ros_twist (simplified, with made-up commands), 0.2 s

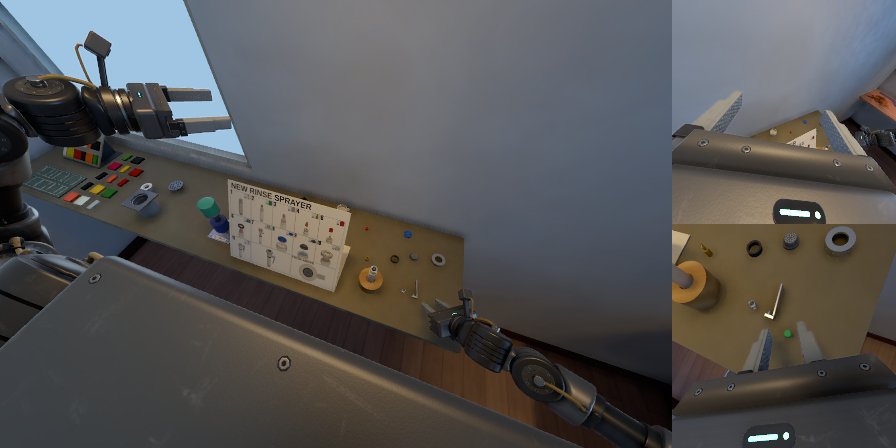R 405 -184 900, 54 36 -76, 55 -84 0, 36. L 446 395 1381, 79 -57 -25, -59 -81 -2, 110. Camera 118 25 1602, 55 20 -81, 34 -94 0

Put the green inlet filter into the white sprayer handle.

right_twist: {linear: {x: 0.017, y: 0.006, z: -0.065}, angular: {x: 0.00, y: 0.00, z: -0.04}}
right_gripper: {position: 0.026}
left_twist: {linear: {x: 0.000, y: 0.000, z: 0.000}, angular: {x: 0.00, y: 0.00, z: 0.00}}
left_gripper: {position: 0.110}
